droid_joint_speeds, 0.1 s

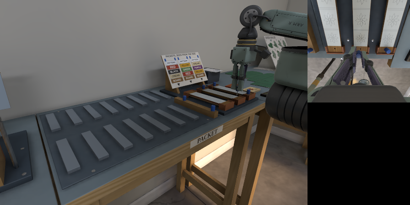R joints 107 103 -64 125 -64 102 -157, 485 -228 73, 0 1 -100, 2 -100 -1, 12. Torso joints 586. Base. Camera 151 440 260, 75 -55 -36, -59 -80 -1

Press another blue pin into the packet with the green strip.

[0.01, -0.01, -0.01, 0.01, -0.01, 0.00, -0.01, 1.00, 0.000, 0.000, 0.000, 0.00]
